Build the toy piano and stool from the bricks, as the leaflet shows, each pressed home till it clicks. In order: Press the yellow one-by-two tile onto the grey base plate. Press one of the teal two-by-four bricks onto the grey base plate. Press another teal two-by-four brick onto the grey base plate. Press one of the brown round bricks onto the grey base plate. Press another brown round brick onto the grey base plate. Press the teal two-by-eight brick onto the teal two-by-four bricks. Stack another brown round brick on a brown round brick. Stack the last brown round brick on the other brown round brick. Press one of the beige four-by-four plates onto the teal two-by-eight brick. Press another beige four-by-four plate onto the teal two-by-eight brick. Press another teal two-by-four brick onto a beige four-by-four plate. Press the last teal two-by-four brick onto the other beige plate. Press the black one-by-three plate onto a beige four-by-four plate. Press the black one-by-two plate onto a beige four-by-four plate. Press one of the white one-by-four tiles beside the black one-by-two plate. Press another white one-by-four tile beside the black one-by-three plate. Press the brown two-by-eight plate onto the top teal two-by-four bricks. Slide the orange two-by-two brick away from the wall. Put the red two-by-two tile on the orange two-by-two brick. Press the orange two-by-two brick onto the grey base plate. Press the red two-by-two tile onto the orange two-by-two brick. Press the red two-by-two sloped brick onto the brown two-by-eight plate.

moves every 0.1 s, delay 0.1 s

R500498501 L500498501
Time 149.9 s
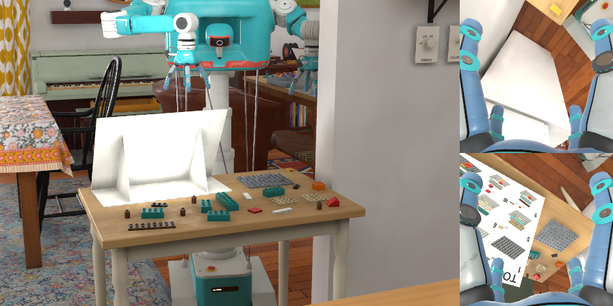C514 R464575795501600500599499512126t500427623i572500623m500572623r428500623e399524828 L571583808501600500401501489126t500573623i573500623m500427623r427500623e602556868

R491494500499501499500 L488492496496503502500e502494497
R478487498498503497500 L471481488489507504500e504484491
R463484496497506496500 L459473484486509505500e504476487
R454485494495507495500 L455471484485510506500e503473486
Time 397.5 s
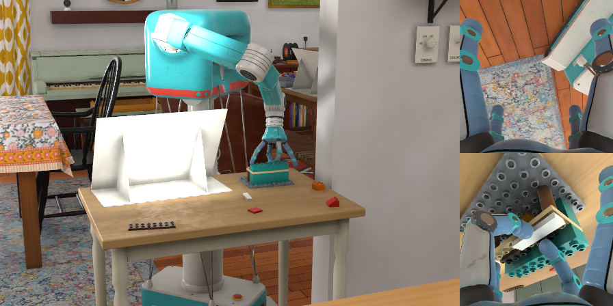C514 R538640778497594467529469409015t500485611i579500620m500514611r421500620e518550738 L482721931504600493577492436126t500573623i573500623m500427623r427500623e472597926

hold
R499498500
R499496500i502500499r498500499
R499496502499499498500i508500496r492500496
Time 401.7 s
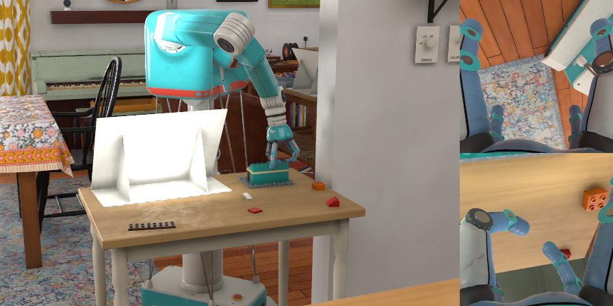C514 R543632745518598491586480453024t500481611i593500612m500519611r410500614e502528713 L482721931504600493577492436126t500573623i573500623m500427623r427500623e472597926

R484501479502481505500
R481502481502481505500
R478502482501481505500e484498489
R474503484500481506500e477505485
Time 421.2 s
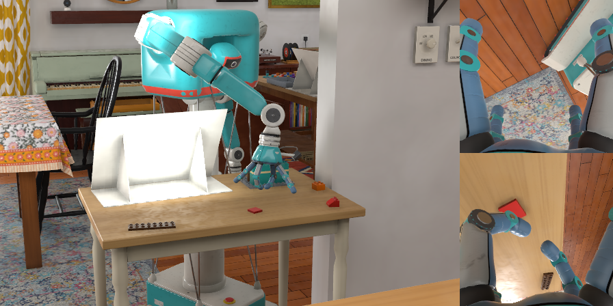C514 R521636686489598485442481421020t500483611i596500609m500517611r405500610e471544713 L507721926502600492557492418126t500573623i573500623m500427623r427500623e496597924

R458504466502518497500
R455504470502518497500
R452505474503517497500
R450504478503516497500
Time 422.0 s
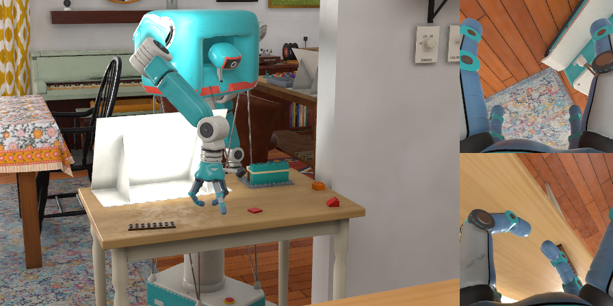C514 R480641665493600497410493458020t500483611i596500609m500517611r405500610e443544705 L507721927502600492557492418126t500573623i573500623m500427623r427500623e496597924

R445505492501513497500
R447505494501512497500
R450505496501511497500
R457505497501509498500
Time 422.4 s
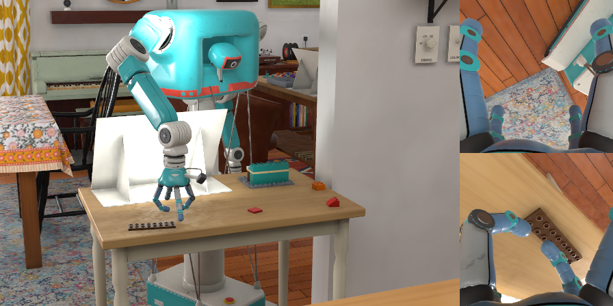C514 R458644662498600499403498476020t500483611i596500609m500517611r405500610e426543705 L507721927502600492557492418126t500573623i573500623m500427623r427500623e496597924

R467505498501507498500
R479504499500505499500
R491501499
R498500501500500500500
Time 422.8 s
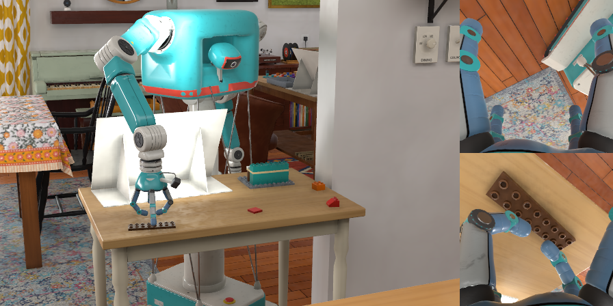C514 R445646661500600500401500485020t500483611i596500609m500517611r405500610e418543707 L507721926502600492557492418126t500573623i573500623m500427623r427500623e496597924

hold
hold
hold
R501509499
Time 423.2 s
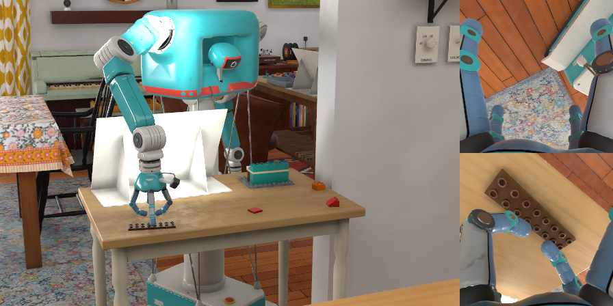C514 R445646661500600500401500485020t500483611i596500609m500517611r405500610e417543707 L507721926502600492557492418126t500573623i573500623m500427623r427500623e496597924

R502518498
R502517499
R501510500
R500506501
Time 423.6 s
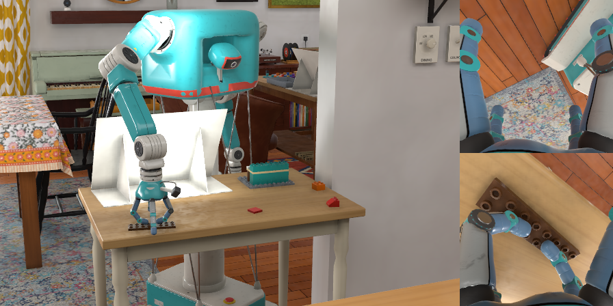C514 R446653661500600500401500485020t500483611i596500609m500517611r405500610e420549707 L507721926502600492557492418126t500573623i573500623m500427623r427500623e496597924

R499504501
R499504500
Rt500504501m500496501
hold
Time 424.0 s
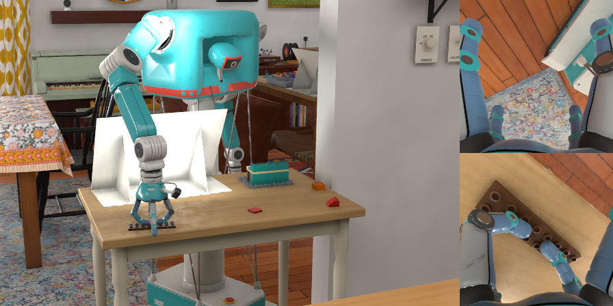C514 R446653661500600500401500485018t500484610i596500609m500516610r405500610e421550707 L507722927502600492557492418126t500573623i573500623m500427623r427500623e496597924

hold
R499503501t500498500m500497501
Rm500497501
Rm500497501
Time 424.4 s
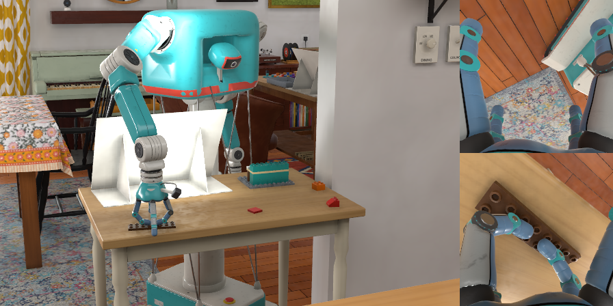C514 R446653661500600499401500485012t500486611i596500609m500511609r405500610e421550707 L507722927502600492557492418126t500573623i573500623m500427623r427500623e496597924

Rm500497502
hold
Rm500497502
Rm500497502
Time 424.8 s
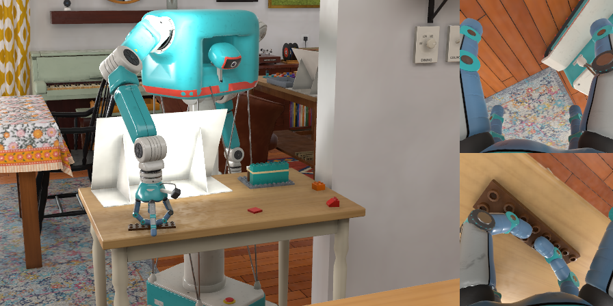C514 R445653660500600499401500485009t500484610i596500609m500506609r405500610e421550708 L507722927503600492557492418126t500573623i573500623m500427623r427500623e496597924

hold
Rt500501500m500501501
Rt500503499i497500502m500499499r501500500
Ri495500504r503500503
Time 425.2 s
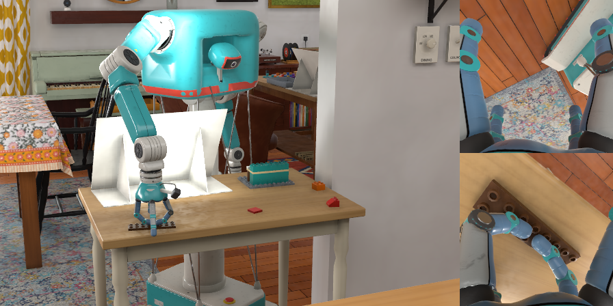C514 R446653660500600500401500485005t500485610i596500609m500503609r405500610e421550708 L507722927502600492557492418126t500573623i573500623m500427623r427500623e496597924

R499501501t500503500i495500504m500498499r505500504
R499499501t500502500i495500504r504500503
R499495500t500502500i495500504m500498499r504500503
R500490500t500502500i494500504m500498499r504500503
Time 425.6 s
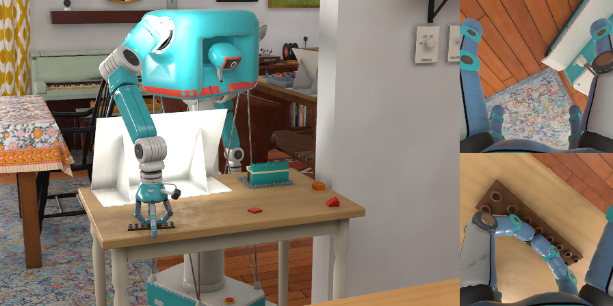C514 R446654661500600500401500485001t500488609i590500613m500502608r411500614e421550708 L507721926503600492557492418126t500573623i573500623m500427623r427500623e496597924

R500486500t500501500i494500504m500499500
R499482500r501500500
R500484500i499500501m500499500r498500499
hold
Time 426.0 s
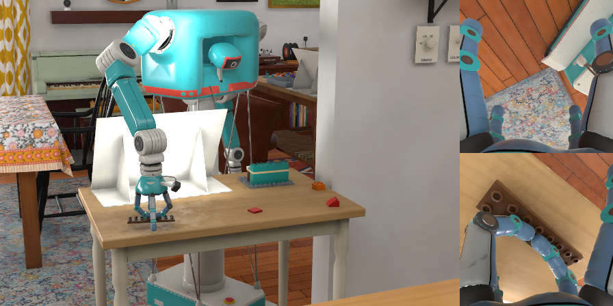C514 R446648661500600500401500485001t500488610i584500617m500502609r414500617e419546707 L507721926502600492557492418126t500573623i573500623m500427623r427500623e496597924

Ri501500499r501500500
Ri501500499r500500499
hold
Rr501500500 B500500504
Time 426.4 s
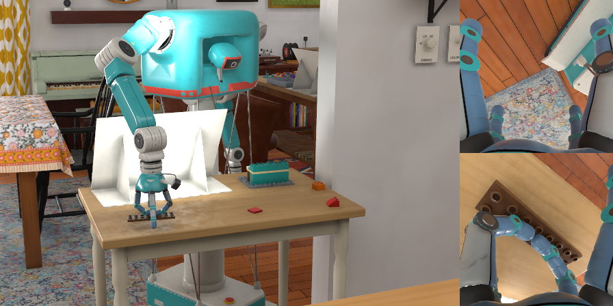C514 R446647661500600500401500485001t500488610i585500617m500502609r413500616e418544707 L507721926502600492557492418126t500573623i573500623m500427623r427500623e496597924

B500500516
B500500534
R501498500 L499499500 B500500550
R502498500 L499499500 B500500561
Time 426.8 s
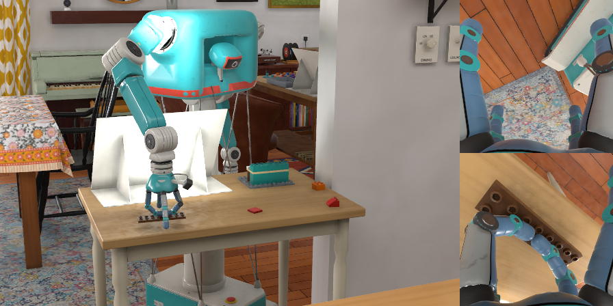C514 R456647659500600500402500479001t500488610i586500616m500502609r414500616e424544704 L502721928503600493562492422126t500573623i573500623m500427623r427500623e492597924

R501499500 B500501569
R501499500500499500500 B500502570
R501499500 B500503566
B500503557
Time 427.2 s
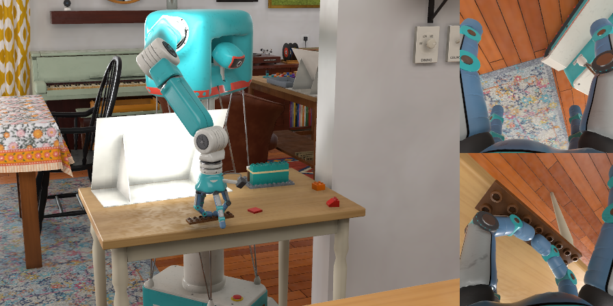C514 R490647658500600500408500461001t500488610i586500616m500502609r414500616e448544697 L485721931504600493575492434126t500573623i573500623m500427623r427500623e477597926

R499499500 B500504543
B500505525
R498499500
R497499500500501500500 L501499500
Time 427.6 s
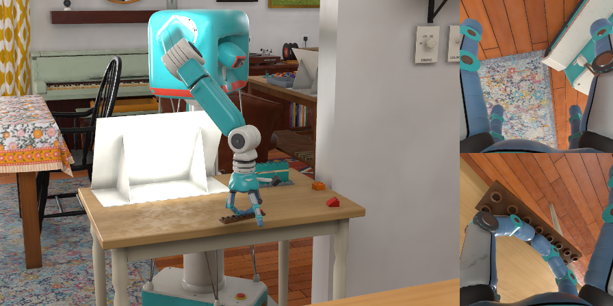C514 R508647660500600500412500452001t500488610i586500616m500502609r414500616e466544694 L476721931505600494581492442126t500573623i573500623m500427623r427500623e466597925

hold
hold
hold
R503493514500501500500 B500500500
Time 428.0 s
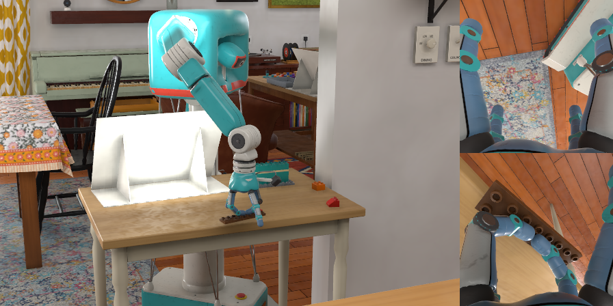C514 R508647660500600500412500452001t500488610i586500616m500502609r414500616e466544694 L476722931505600494581492442126t500573623i573500623m500427623r427500623e466597924

R507487530
R510485543500502500500
R510486548500503500500
R511488550500503501500
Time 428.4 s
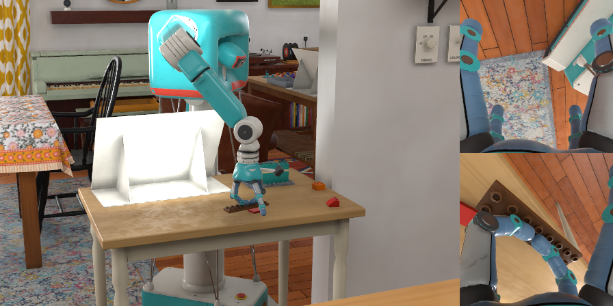C514 R511642674500600500411500454001t500488610i586500616m500502609r414500616e465537693 L476722931505600494581492442126t500573623i573500623m500427623r427500623e466597924

R512489550500503501500
R512490551500503500500
R512490551500503500500
R511491551500503500500e515497502
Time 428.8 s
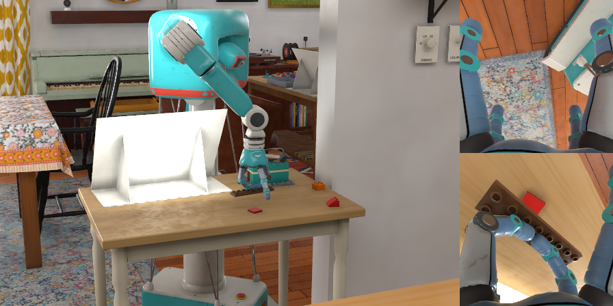C514 R516638695499600499409499458001t500488610i586500616m500502609r414500616e466532693 L476722931505600494581492442126t500573623i573500623m500427623r427500623e466597924

R512491551500503501500
R512492551500503501500
R512492551500503500500
R512493552500503500500
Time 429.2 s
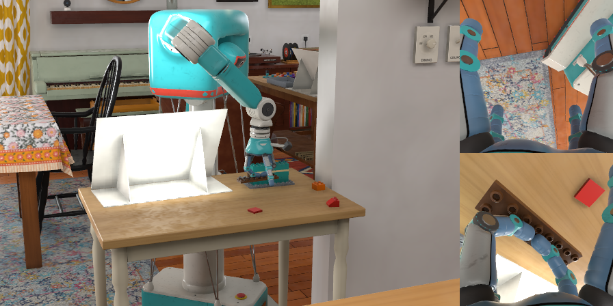C514 R522635717498600499408498462001t500488610i586500616m500502609r414500616e473532694 L476722931505600494581492442126t500573623i573500623m500427623r427500623e466597924

R512493551
R512493551500502500500e531508511
R512494551500503500500
R511496551500503501500
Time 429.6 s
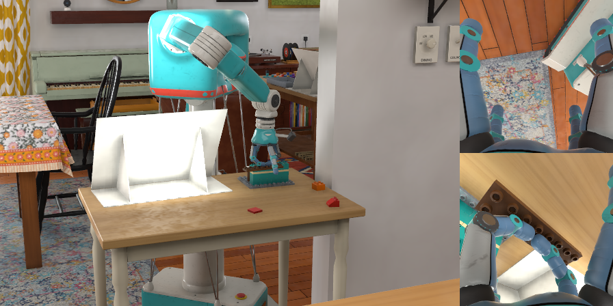C514 R527632740498600499406498465001t500488610i586500616m500502609r414500616e485536697 L476722931505600494581492442126t500573623i573500623m500427623r427500623e466597924

R511497550500503501500
R510498544
R508500536500502500500
R506503526
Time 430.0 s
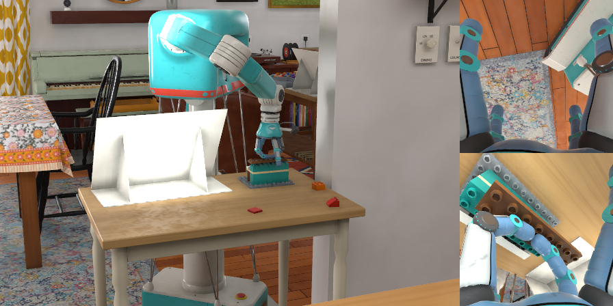C514 R532631760497600499405497468001t500488610i586500616m500502609r414500616e499542705 L476722931505600494581492443126t500573623i573500623m500427623r427500623e466597924

R503505517
R501503509e507503506
hold
R501499500
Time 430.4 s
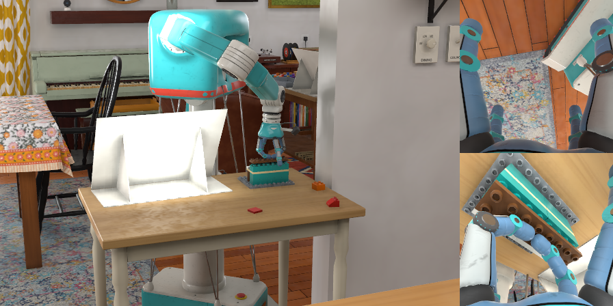C514 R533633766497600499405497469001t500488610i586500616m500502609r414500616e504546710 L476722931505600494581492442126t500573623i573500623m500427623r427500623e466597924

R500499499500501500500
hold
hold
R500501500
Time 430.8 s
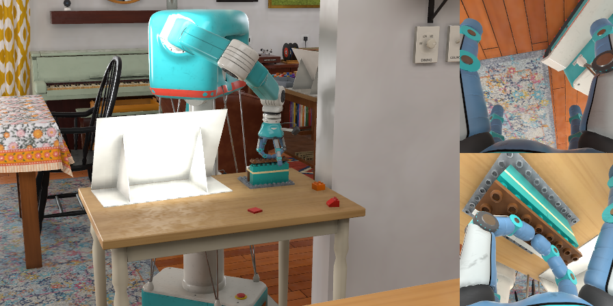C514 R533633766497600499405497470001t500488610i586500616m500502609r414500616e505546710 L476722931505600494581492443126t500573623i573500623m500427623r427500623e466597924

R500503499
R500504499499501500500
R500504500
hold
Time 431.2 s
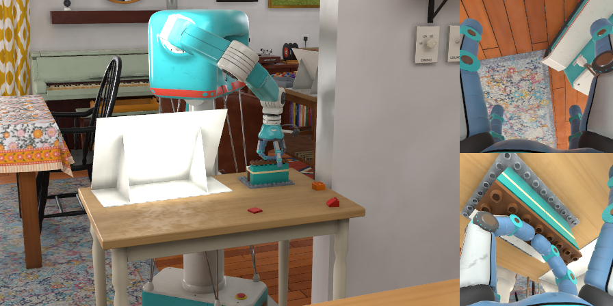C514 R533635766497600498404497471001t500488610i586500616m500502609r414500616e505547710 L476722931505600494581492443126t500573623i573500623m500427623r427500623e466597924

hold
R500503500
R500506500t500501500m500498499r500500501
R499508500i498500501m500497499r501500501
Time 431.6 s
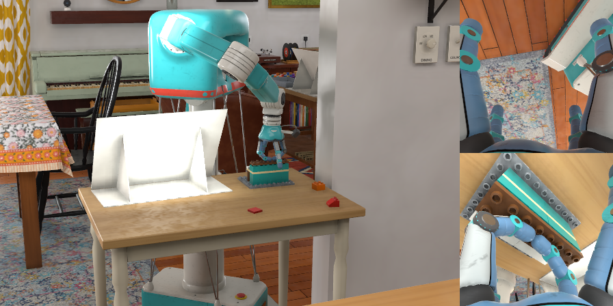C514 R534635766497600498404497471001t500489609i586500616m500503609r414500616e505547710 L476722931505600494581492443126t500573623i573500623m500427623r427500623e466597924

R499510500t500501501i497500502m500496499r502500502
R499511500i496500503r505500503
Rt500501501i496500502m500496499r505500503
Ri496500502
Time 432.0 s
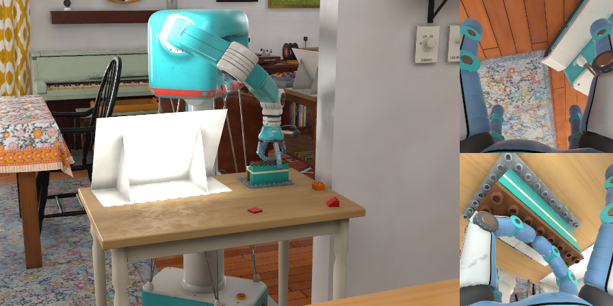C514 R534636766498600498404498471001t500489608i583500618m500503609r417500618e505548710 L475722931505600494581492443126t500573623i573500623m500427623r427500623e466597924

Rr503500501
R499509500
R499505500
R499500500
R499496500
R499494500500500500500
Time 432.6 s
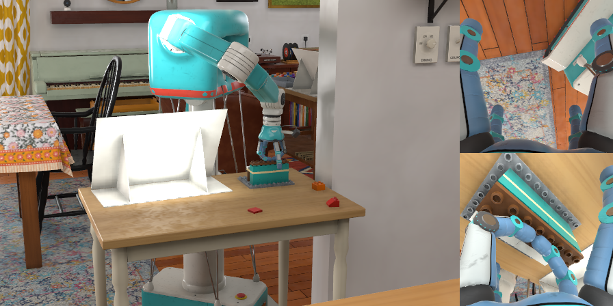C514 R534635766498600498404497471000t500489609i580500620m500503609r421500620e505548710 L476722931505600494581492442126t500573623i573500623m500427623r427500623e466597924

R500494500
Rt500501500i502500499m500498499r498500499
R500497500i504500498r496500498
Ri505500498r495500498
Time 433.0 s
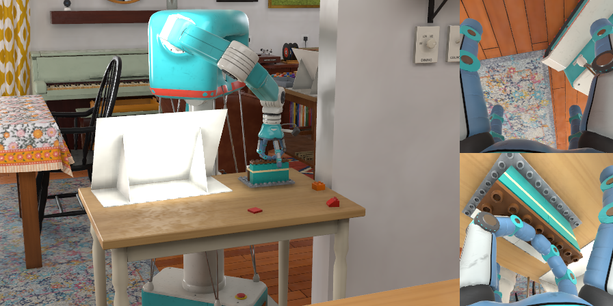C514 R534634766498600498404497471000t500489610i580500619m500502610r420500619e504547710 L476722931505600494581492443126t500573623i573500623m500427623r427500623e466597924

R499499500i504500498m500497498r495500498
R499502500
R500506500t500502499i501500499r499500499
R500509500
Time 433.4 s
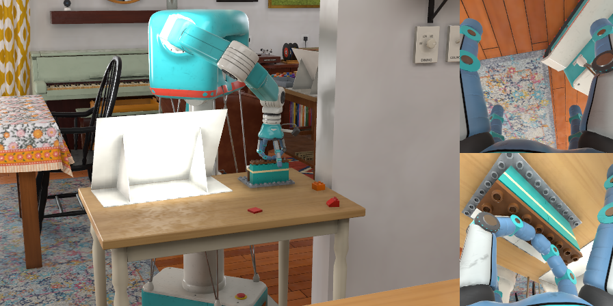C514 R533634766498600498404497471000t500489611i585500617m500502611r414500617e504547710 L476722931505600494581492443126t500573623i573500623m500427623r427500623e466597924

R500510500
R499506500
R499502500r499500499
R499501500t500500501i503500498m500499500r497500498
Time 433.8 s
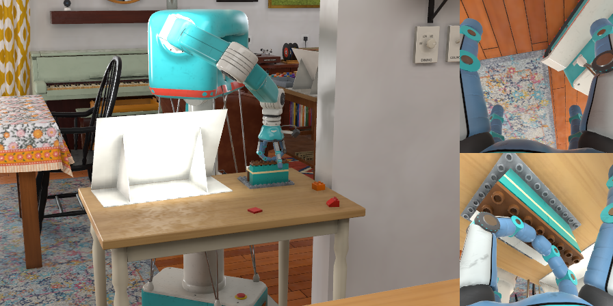C514 R534635766498600498404498471000t500490609i586500616m500503610r415500617e504548710 L475722931505600494581492443126t500573623i573500623m500427623r427500623e466597924

R499501500t500499501i507500495m500506501r493500495
Rt500498501i510500493m500510501r490500493
Rt500497501m500511501
Rt500497502i505500496m500510502r495500496
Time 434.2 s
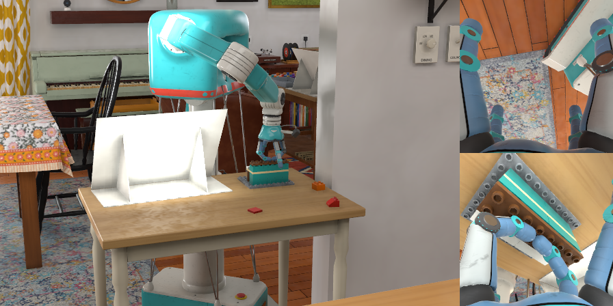C514 R534635766498600498404498471002t500490610i591500613m500505609r409500612e504548710 L476722931505600494581492442126t500573623i573500623m500427623r427500623e466597924

Rt500496502m500509503
Rt500496503m500509503
R498500500t500495504m500509504r499500499
R498496500m500509504
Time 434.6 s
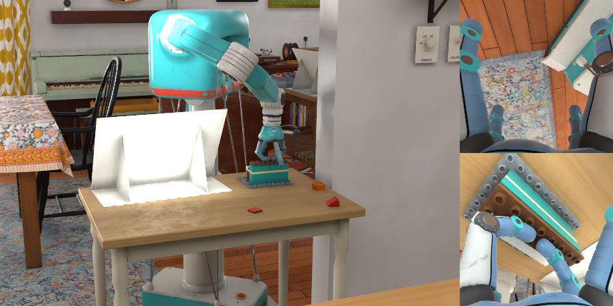C514 R534635766498600498404498471007t500490609i596500609m500510609r405500610e504548710 L476722931505600494581492443126t500573623i573500623m500427623r427500623e466597924

R499493499t500489504m500514504r498500498
R500493499t500478503m500523502
R500495500t500472505m500533503
R499496501501500500500t500468505m500538504
